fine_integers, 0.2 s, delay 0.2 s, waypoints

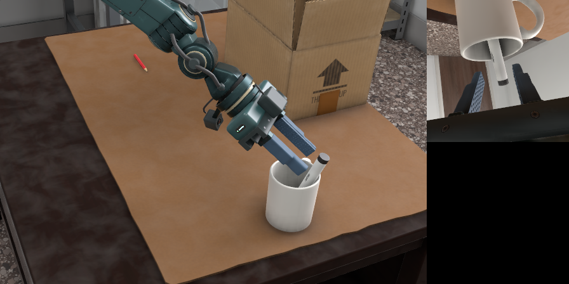R 669 -352 135, 56 -58 -59, 72 69 0, 42. Camera 177 -998 730, 38 72 -59, 90 -43 5
66929,-35231,13506,8776,20590,-4463,4241

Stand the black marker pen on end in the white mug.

64282,-32419,20106,8797,20566,-4437,4241
